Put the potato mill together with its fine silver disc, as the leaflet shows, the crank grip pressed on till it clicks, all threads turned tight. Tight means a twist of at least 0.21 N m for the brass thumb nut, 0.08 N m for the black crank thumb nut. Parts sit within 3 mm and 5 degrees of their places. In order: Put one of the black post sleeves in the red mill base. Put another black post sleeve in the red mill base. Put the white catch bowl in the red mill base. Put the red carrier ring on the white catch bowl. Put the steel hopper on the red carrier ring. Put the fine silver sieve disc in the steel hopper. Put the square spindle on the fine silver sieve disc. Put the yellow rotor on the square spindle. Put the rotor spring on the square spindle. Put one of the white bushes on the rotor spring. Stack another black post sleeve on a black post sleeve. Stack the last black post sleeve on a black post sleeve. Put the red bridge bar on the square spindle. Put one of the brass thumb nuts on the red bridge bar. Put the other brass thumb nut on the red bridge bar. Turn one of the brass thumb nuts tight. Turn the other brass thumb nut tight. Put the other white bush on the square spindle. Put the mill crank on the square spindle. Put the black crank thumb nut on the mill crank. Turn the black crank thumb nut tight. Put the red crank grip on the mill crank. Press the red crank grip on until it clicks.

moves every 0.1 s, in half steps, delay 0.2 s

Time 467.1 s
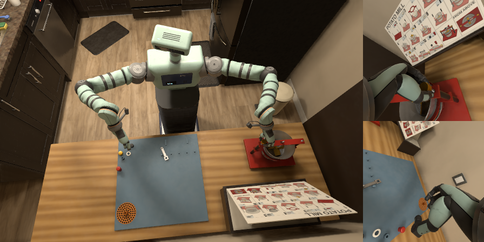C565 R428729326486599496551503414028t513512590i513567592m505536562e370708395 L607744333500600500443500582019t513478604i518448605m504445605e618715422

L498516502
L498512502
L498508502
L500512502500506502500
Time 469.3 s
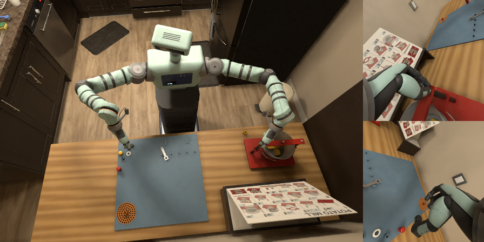C565 R428729326486599496551503414028t513512590i513567592m505536562e370708395 L606749334499600500548501588001t513468603i518457605m504452605e620722424

Li500488500
hold
hold
Li500499500
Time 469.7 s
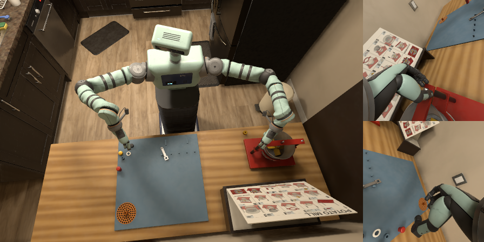C565 R428729326486599496551503414028t513512590i513567592m505536562e370708395 L606749334499600500548501588022t513478604i518443605m504443605e620722424

L500492502
L500474502
L498452502
L498426502
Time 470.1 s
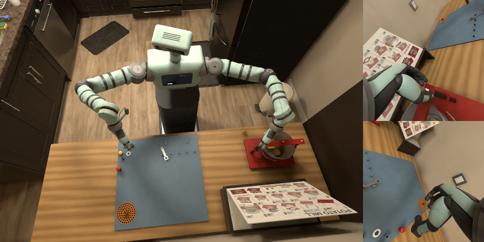C565 R428729326486599496551503414028t513512590i513567592m505536562e370708395 L606747334499600500548501588025t513479604i518442605m504442605e620721424

L498408502
L500400502
L498404504
L498420504
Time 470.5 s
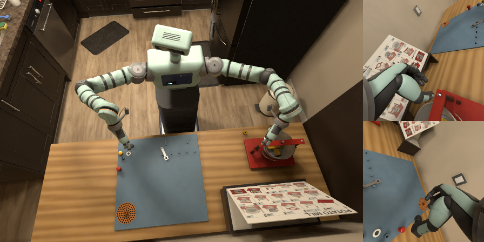C565 R428729326486599496551503414028t513512590i513567592m505536562e370708395 L606729334499600500548501588025t513479604i518442605m504442605e617715419

L500440502
L498468502
L500488502
hold
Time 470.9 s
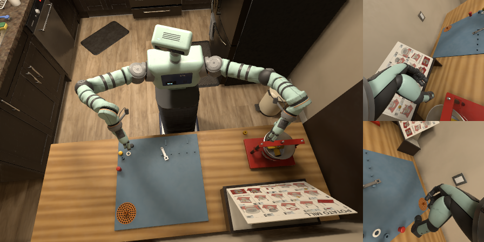C565 R428729326486599496551503414028t513512590i513567592m505536562e370708395 L606716334499600500548501588025t513479604i518442605m504442605e614710415

hold
hold
Lt499504501i499495501m500504498
Lt500514502i498484502m500514488
Lt500524500i496475500m501520473
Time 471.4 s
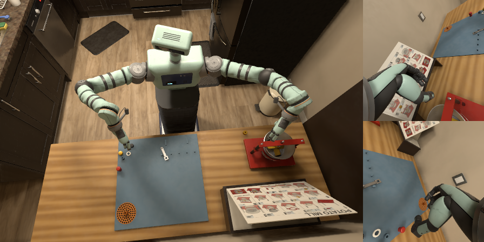C565 R428729326486599496551503414028t513512590i513567592m505536562e370708395 L606716334499600500548501588026t513480605i518441606m504442605e614710415

Lt500526498i496476497m501516465
Lt500519497i497485496m501508471
Lm501502487
Li499497499m500501495
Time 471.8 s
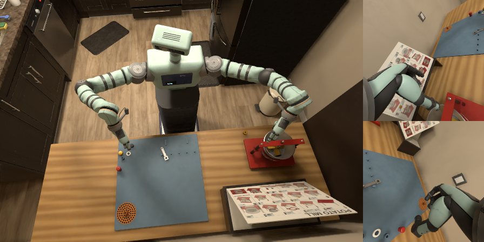C565 R428729326486599496551503414028t513512590i513567592m505536562e370708395 L606716334499600500548501588057t513508604i513413604m505463567e614710415

Lm500500497
Lt500501500
hold
hold
hold
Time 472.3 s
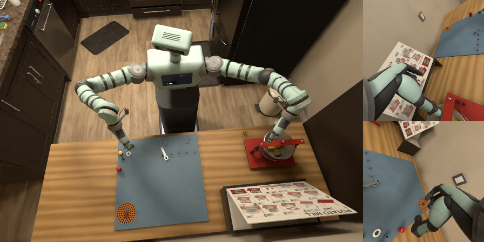C565 R428729326486599496551503414028t513512590i513567592m505536562e370708395 L606716334499600500548501588061t512511603i513411604m505463563e614710415

L496520516496498492500t500495501i500511502
L493546532492496484500t500489501i500517502
L493568546489496478500t500487501i500516501
L493582554487496472500i500512500
L491588558487494470500t501492501i500504500
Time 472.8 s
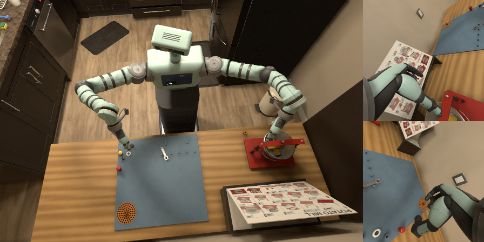C565 R428730326486599496551503414028t513512590i513567592m505536562e370708395 L606723337508600496546500589049t512505604i513424606m505463563e619713427

L489592558487494470500t500496499i500505500
L489592556487496470500t500498498
L489592556487496470500t500495499
L489592556487496470500t500502500
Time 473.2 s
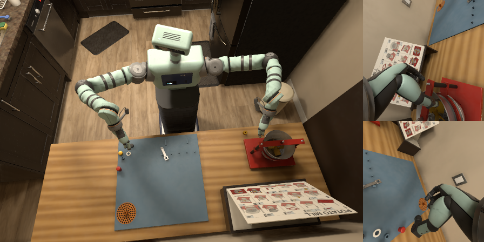C565 R428729326486599496551503414028t513512590i513567592m505536562e370709395 L605744349532594486541499591034t513494605i513432605m505463563e620705448

L489594556487496470500t500497500i500506499m500500499
L491594556487496470500t500499500i500501500
L491592554487494470500t500497499
L491586540489496478500t500496500
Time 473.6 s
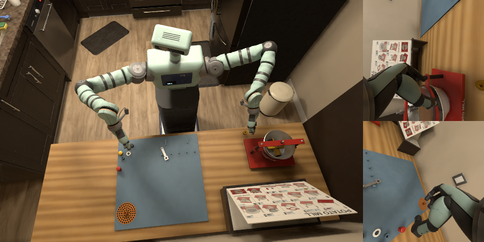C565 R428729326486599496551503414028t513512590i513567592m505536562e370709395 L603768363556580478538499593029t513492605i513437605m505463562e618700453

L495580526492498486500t500499500i500501500m500500501
L498570514496498492500t500495500i500505500m500500499
L498552506t500499500i500501500m500500501
L500528502t500498500i500498500
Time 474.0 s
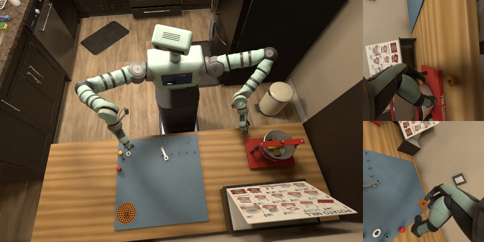C565 R428729326486599496551503414028t513512590i513567592m505536562e370709395 L602784369565571475536500593027t513489605i513436605m505464562e622713449

Lm500500501
hold
hold
hold
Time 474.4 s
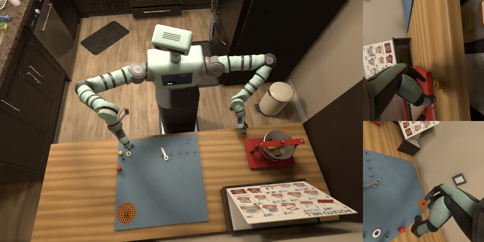C565 R428729326486599496551503414028t513512590i513567592m505536562e370709395 L602790369566571475535500594026t513487605i513435605m505464563e623717448

hold
L500496500
L500496500
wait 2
L500508502
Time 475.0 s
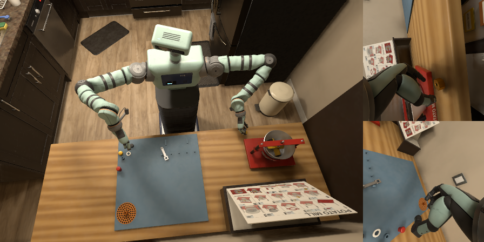C565 R428729326486599496551503414028t513512590i513567592m505536562e370709395 L602790369566571475535500594026t513487605i513435605m505464563e623717448

L500520502
L500526500e502522486
L500526500e502524488
L500520502
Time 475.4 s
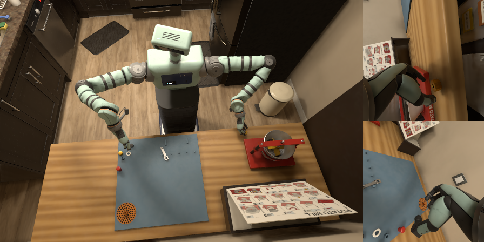C565 R428729326486599496551503414028t513512590i513567592m505536562e370709395 L602795368566571475535500594026t513487605i513435605m505464563e624720446

L500514504
L498508502
hold
hold
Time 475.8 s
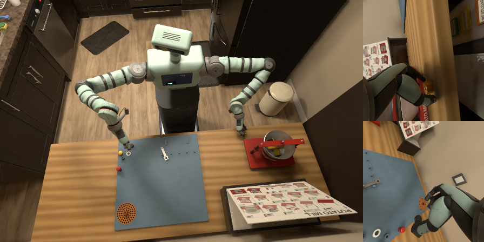C565 R428729326486599496551503414028t513512590i513567592m505536562e370709395 L602798368566571475535500594026t513487605i513435605m505464563e624724445

L500496502
Lt500497500i500503500
Lt500494500i500505500
Li500505500
Lt500495500i500505500
Lt500495500i500505500
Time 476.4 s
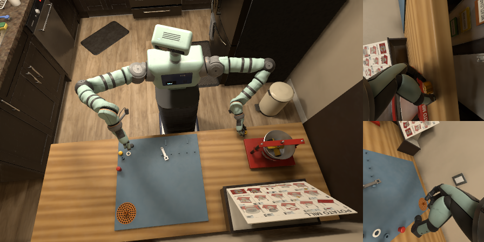C565 R428729326486599496551503414028t513512590i513567592m505536562e370709395 L602798368566571475535500594018t513482605i513439605m505464563e624724445

Li500505500
Lt500495500i500505500
Lt500497499i500503499
Lt500493498i501507498m500500498
Lt500489497i501511497m500500497
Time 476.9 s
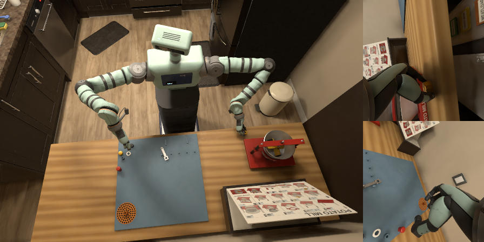C565 R428729326486599496551503414028t513512590i513567592m505536562e370709395 L602798368566571475535500594014t513480605i513442606m505464563e624724445

L500494502
L496480500500500502500t501489497i501511497m500500497
L492468496502500506500m500500497
L484470490506496516500
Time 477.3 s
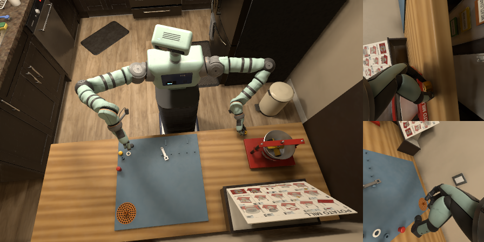C565 R428729326486599496551503414028t513512590i513567592m505536562e370709395 L602797368566571475535500594013t513479604i513443605m505463560e624722446

L476480483507492528500m500500497
L471484477509492534500
L471484477511492534500
L471484477509492534500m500500498
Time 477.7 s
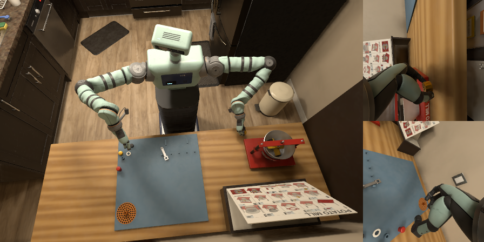C565 R428729326486599496551503414028t513512590i513567592m505536562e370709395 L597792365552584482531501595013t513479604i513444605m505463556e623719444

L471484477509492534500
L471486479509492534500
L473488479509492534500m500499498
L478492481507494536500
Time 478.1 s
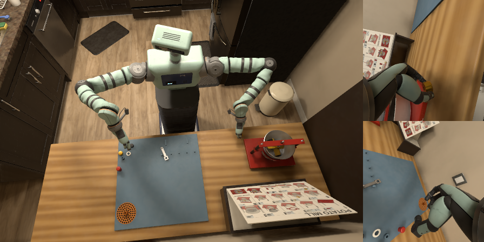C565 R428729326486599496551503414028t513512590i513567592m505536562e370708395 L590790360529595492524501597013t513479604i512444605m505463554e623720441

L482496486507494536500
L484500488505494536500
L486502488505496536500
L486502490505496536500
